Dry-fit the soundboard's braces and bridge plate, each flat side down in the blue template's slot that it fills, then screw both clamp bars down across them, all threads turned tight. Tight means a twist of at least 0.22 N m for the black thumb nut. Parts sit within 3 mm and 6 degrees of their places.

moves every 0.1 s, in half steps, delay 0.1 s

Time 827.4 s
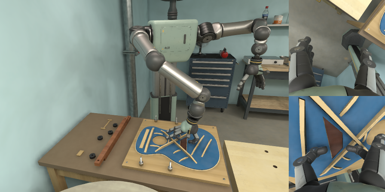C524 R554662445482597514405479522044t500468629i523598633m500530631r477603629e512549460 L661601494499600500402499483126t500576645i523426647m500426647r477426647e691515558

R494478501488502483500
R494476503488502481500i500504496
R494478503488500483500i500503497
R498480502490500487500
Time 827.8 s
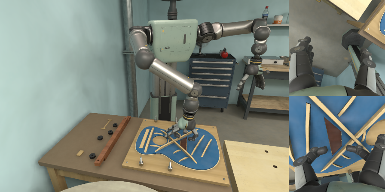C524 R553657444493600505403492524044t500468629i523600631m500530631r477603629e499545456 L661601494499600500402499483126t500576645i523426647m500426647r477426647e691515558

R498484502493500489500
R499490504495500493500i500501499
R496494502
hold
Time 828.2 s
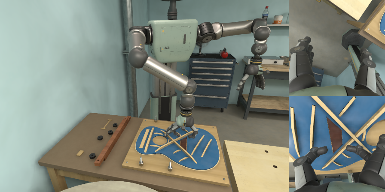C524 R554655445500600500403500525044t500468629i523602629m500530631r477603629e491543455 L661601494499600500402499483126t500576645i523426647m500426647r477426647e691515558

hold
R498500502
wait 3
R498500502
hold
hold
